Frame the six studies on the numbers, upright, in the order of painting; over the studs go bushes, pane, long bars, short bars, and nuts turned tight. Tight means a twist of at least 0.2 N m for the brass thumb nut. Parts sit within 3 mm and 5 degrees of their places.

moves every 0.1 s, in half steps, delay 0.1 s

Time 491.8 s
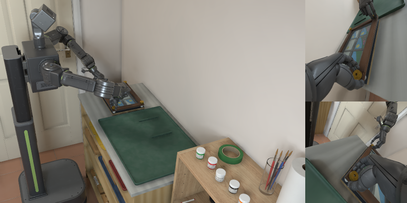C531 R452773681500600499429501570030t512518605i520560605m505561605r492534555l482533548e450696606 L417773750498600500401498512030t512483604i520440605m505440605r492466555l482467550e340700795

R498498499502370501500l500500502 L503496503501374496500
R498498499500388500500e514490602 L500498500501392496500e568540475
R498498499498408499500e510478592 L500498496501412498500e594484474
R499498497498438499500 L497498497503440499500e584456481
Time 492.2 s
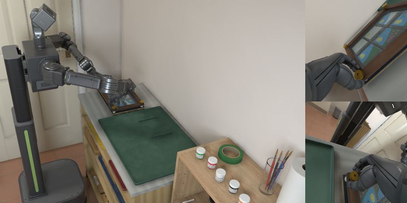C531 R452773681500600501401499517030t512518605i520560605m505561605r492534555l482533550e452696618 L418772751499600499411499454030t512483604i520440605m505439605r492466555l482467550e347706793

hold
hold
hold
hold
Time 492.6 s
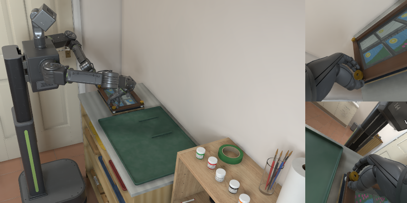C531 R452773681499600500401499490030t512518605i520560605m505561605r492534555l482533550e452694625 L418772750500600500426500432030t512483604i520440605m505439605r492466555l482467550e357701791

L498500499500500500500
hold
Rt500506500i500496501m500495500 L500498500500502500500t500495500i500504501m500505500
R498498499500504500500 L498498499500506500500e501486503
R496498499500510500500i500495500m500495500 L497498501500510500500t500495500i500504500m500505500e501480503
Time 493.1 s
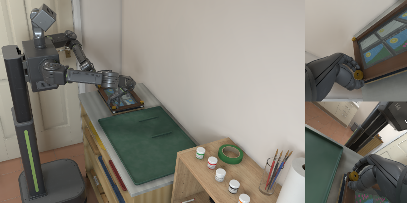C531 R452773681500600500401500490029t512519605i520560605m505560605r492534555l482533550e452693626 L418772751500600500426500432029t512482604i520440605m505440605r492466555l482467550e357700791

R496498499500514500500t500504499m500498499 L497498501500514500500m500501500
R498498499500522500500t501516495i499492497m500493497r500500499l500500498 L498498499500520500500t501487497i499506498m500505498r500500499l500500499
R498498499500532500500t503528488i499487495m499487494r500500497 L498498499500532500500t503475491i498512496m500511495r500500497l500500498
R497498501500554500500t505533484i498485494m499484492l501500498e498494465 L498500499500556500500t504467484i498516494m499515492
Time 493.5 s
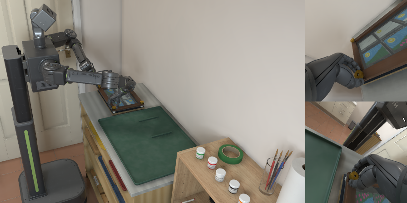C531 R452773681500600500400500498019t512524604i519554605m505556605r492534555l482533549e452694623 L418772751500600500421500439019t513477605i520445605m505445605r492466555l482467549e356698792

R496498500501584498500t505532485m499484493l501500498 L498500499500590500500l501500498
R496498500501612498500i498485495m500484493r500500498 L497498501500622500500t502468485i498516495m499515494r500500498l501499498
R496498500500630500500i498485495r500500498l500500498 L496498500500642500500r500500498e430470520
R498498499502622501500t503527488i498488496m501488495r500500498l500500498 L498498499499636497500t501471487i498515495r500500498l500500498
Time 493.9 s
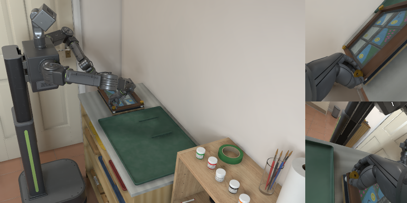C531 R452773681501600500409501542016t513525604i521553604m504554604r492534552l483533547e451692612 L417773750498600500402498482016t515475604i520447605m504446604r492466552l483467547e346693795

R498498499501596503500t502522491i497491497m501490496r500500498 L500498500497606497500t499476490i498512495m501512495r500500498l500500498
R498498499502568501500t502516495i498494498m500493498r500500498l500500498 L500498500498574495500t498483494i498509497m501509497r500500498
R497498501502548501500t501512496i498495498m500494498r500500498 L500498500497552497500t498488496i498506498m501506498r500500498l500499498
R500498500502540501500t501511497i499496499m500495498l500501498e492496477 L499498497498544499500t498491498i499504499m500505499r500499498e553436480
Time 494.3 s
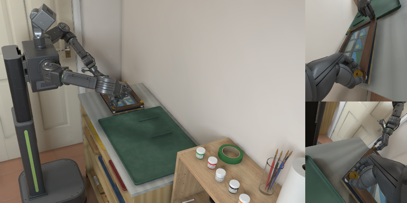C531 R452773681500600500442500582018t513524604i520554605m505555605r492534549l482533545e449690603 L417773750499600500408499539017t513475604i520447605m505445605r492466549l482467545e346685795

R500498500500538500500t501510497r499501499e493500478 L499498502500542500500t498492498m500504499e554438478
R500498500500538500500t501515496i499494499m500493498 L499498502503540499500t499490497m500506498l500499499e539466483
R498498499500540500500t502522492i498490497m499489496l500501500e495498481 L501498503503540499500t500487496m500507497r499499499
R498500499501548498500t503528489i498486495m499486494r500501499e494488483 L500500500501550498500t500484495i499507498m500509497
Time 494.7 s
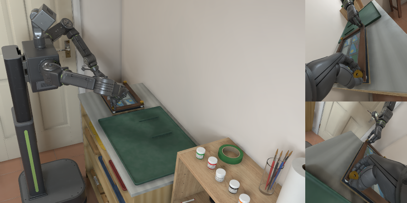C531 R452773681500600500461500592018t513524604i520555605m505556605r491534548l482534543e448690599 L417773750500600500419499559018t512476604i520446605m505445605r492465548l482465543e352679792

R500500500499558497500t503526489l500501499 L500498500498564499500t500480493i499510497m500511496e465590519
R499500502498564499500t502524490i498487495m500487494r500501499e500462500 L498498499498574499500t500477491i498511496m500511495r500499500
R495500502499570502500t502521492i498489496m500489495r500501499e493508478 L498498499497582501500t499477491
R496500500501584503500t501519493i498491497m501491496 L498498499498596499500t499479493i498510497m499510496
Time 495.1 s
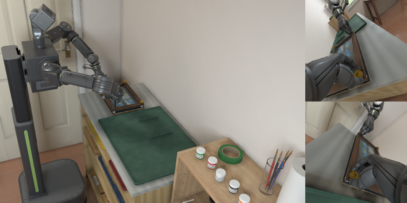C531 R452773681501600499490501600017t513525604i521554605m504555605r491535547l482535543e447686598 L417773750500600501442499582017t514476604i520447605m505445605r491464547l482465543e349690794

R498500499502600501500t502516495i498493498m501493498 L499498497498610499500
R503498499501618498500i498495499 L496498499498626499500t498480493i499510497
R504498500501630496500t506515495 L496498499497638501500t498482494i499508497m500508497r500500499e596522457
R506498500501638496500t507514496m500490497 L498498499497638501500t497486496i499506498m501506498
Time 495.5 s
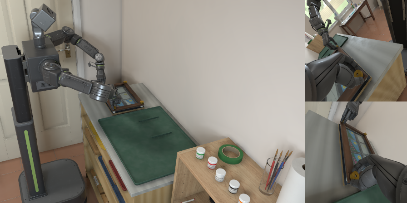C531 R451773681499600498533502594018t509525604i520554605m505557605r492536547l482535542e444696592 L417773751500600501489499599017t514476604i520447605m504446605r491464547l482465543e354695792

R504498500504640495500i499492498e514566559 L499498497499628502500t498489497i499504499m501505498e605486444
R500500500503632497500t503517494i499491497m500490496e530530589 L499498497499596502500t498490497e583478452
R495500502501616498500t501518494i499492497m500492497e551450635 Li500503499
R498498499499588497500t501517495i498494498e551406635 Lm500504499
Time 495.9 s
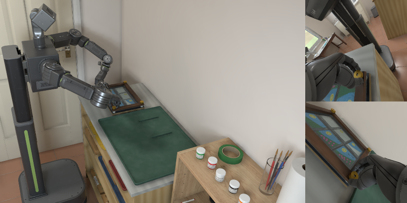C531 R452773681499600500588501548018t514524604i520553605m506555605r492536547l482535542e445706598 L417773751501600499555500584018t512477604i520447605m505446605r492464547l482465543e369695785

R501498496497554497500t503517494i498494498 Lt499485496i499505499m500506498
Rt506521492i498492497m499488495e515450555 Lt498482494i499507498m500508497
Rt506522492m499488495 L497498497502502501500t499480493i498508497m499509496
R502498494i499491497 L497498497
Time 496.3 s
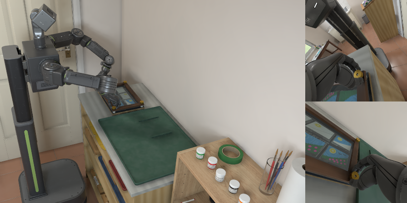C531 R452773682500600501599500511017t512524604i519553605m505556605r492536547l482535542e452694615 L417773751500600499563500577017t512476604i520447605m506445605r492464547l482465543e372693783

Rt503524491i499490497 Lt499482494i499506498m499508497
Rt502521492i499491497m500490496 Li499507498m500509497
Rt501516495i499494498m500492497 Lt500480493i499508497m500510496
Rt501514496m500493498 Lt500482494i499508498m500510496
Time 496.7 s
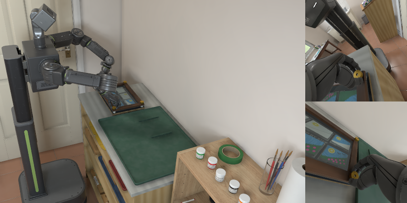C531 R452773681500600500599500511017t514525604i520553605m505555605r492536547l482535542e452693615 L417773750500600500564500577017t512476604i520447605m505445605r492464547l482465543e372693783

Rt500513496i499495499 Lt500483495i499507498m500509497
R499498497500490500500t500507499i499497500m500497499 L499498497500490500500t500492498i499503499m500504498
R499498497500476500500t500501500i500499500m500500499 L500498496500476500500t500500499i500499500m499500500
R500498496500444500500t500499500i500501500m500501500 L501498496500446500500t500501500i500499500m500499500
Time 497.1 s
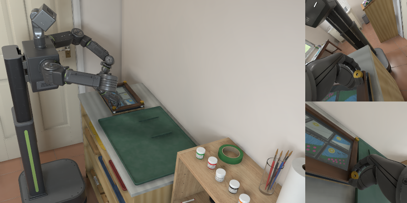C531 R452773681500600500599500515019t514523605i520554605m505556605r492536547l482535542e452693614 L417773750500600500560500580019t512477604i520446605m505444605r492464547l482465543e371693784

R499500497500410500500t500499500m500502500e485488421 L501498496500412500500t500501500i500498500m500499500e445494532
R497500497500384500500t500498499i500502499m500502500e471504397 L501498498500386500500t500502500i500498500m500498500
R497500497500368500500t500497500i500503500m500503500e466504393 L499498497500370500500t500503500i500497500m500497500
R498500495500362500500t499496500i500504500e467500412 L498498499500366500500t500504500i500497500m500496500e404490544
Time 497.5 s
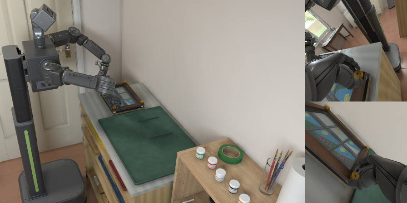C531 R452773681499600499583501556023t515522604i520556605m505558605r492536547l482535542e450692606 L418773750500600501521500598023t511479604i520444605m505442605r492464547l482465543e365693788

R497498497502358501500i500503500m500502500e481478450 L498498499500364500500r500501501l500500501e431498529
R497498501504378500500t500499500i500502500m500502500 L498498499499382497500t501501500i500498500r500500503l500501503
R499498504506406500500e505460510 L498498499497410497500i500498500r500501503l501502503e453482516
R500498504506434500500e517422556 L499496497497436497500t501500500r500501505l501501504
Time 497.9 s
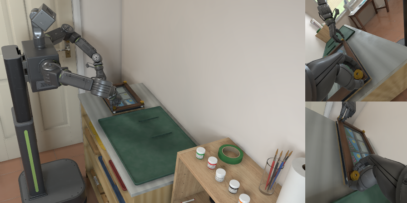C531 R451773680500600498519502598029t514519604i520560605m505560605r492536547l482535542e446688596 L418773750499600501448499586029t512482604i520440605m505439605r492465549l482466545e350689794

R504496501504452500500e517424567 L499498497499450497500r500500503l500500503
R504496500503458499500i500499500 L499498497500456500500r500500503l500500503
R504496500501460498500 L498498499501458498500e527444487
R500498500501458498500t499499500r500499503l500499503 L496498499500460500500r500500502e529446485
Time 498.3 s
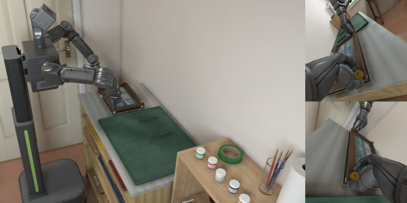C531 R452773681500600500494500600029t514519604i520559605m505561605r492536547l482535542e448680603 L418773750500600500428499569030t512482604i520440605m505439605r492465553l482467548e351683793

R497498497500456500500i500501500 L496498494498458499500l500500501
R497498497502452501500r500498506l500498505 L497496492497456501500l500500501
R496498499502452501500r500500504l500499502 L497498497498454499500r500501501
R496498500502450501500t499500500r500500502 L499498502501452498500
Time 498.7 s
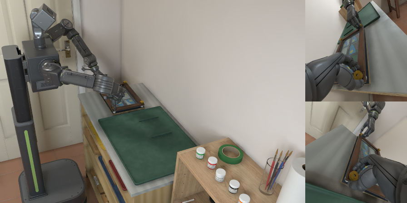C531 R452773681500600500470500595030t513518604i520560605m505561605r492534552l481533547e448689599 L417773749499600500414499551030t512482604i520440605m505439605r492465555l482467550e348684794

R496498500500450500500r500500502l501500501 L500498506501450498500
R496498499500440500500 L500500504503440499500
R499500497500416500500 L501500503500416500500e485558501
R499500497500390500500r500500502l500500501e520526572 L500498500501392498500
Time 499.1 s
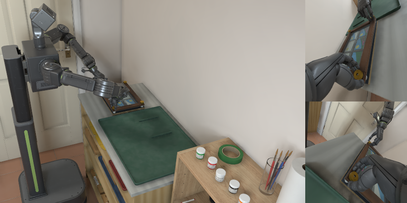C531 R452773681500600500441500581030t513518604i520560605m505561605r492534554l482533548e448694601 L417773750499600500402499522030t512482604i520440605m505439605r492466555l482467550e342694796

R498498499500372500500l500500501 L500496500501374498500
R497498501502368501500l500500501e522506609 L502496501501370496500m501500500
R497498501500378500500l500500501e519494608 L500498500501380498500e570546473
R498498499500400500500l500500501e512482597 L499498497501402498500e584510472
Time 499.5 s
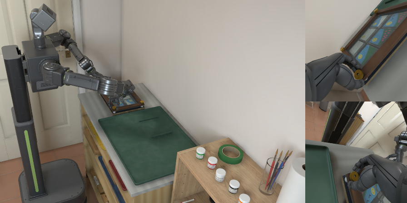C531 R452773681500600501403500525030t513518604i520560605m505561605r492534555l482533549e452696616 L418773750499600499410499456030t512482604i520440605m506439605r492466555l482467550e348703793

R498496499498436499500 L497498497503436499500e571488478
R499496497
R499498497498488499500
hold
